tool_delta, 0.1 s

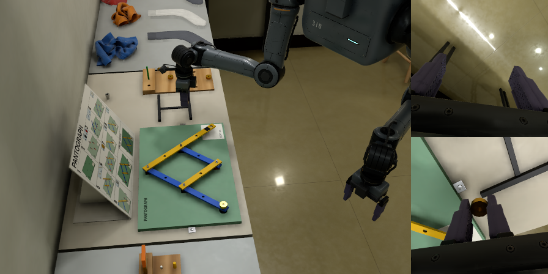R -87 1120 1445, 0 100 0, 16 0 99, 25. L 474 1092 882, 0 100 0, 65 0 -76, 94. Base. Camera 1220, 0 67 74, 100 0 0

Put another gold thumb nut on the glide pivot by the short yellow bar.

R498446500500500473475 L500500500
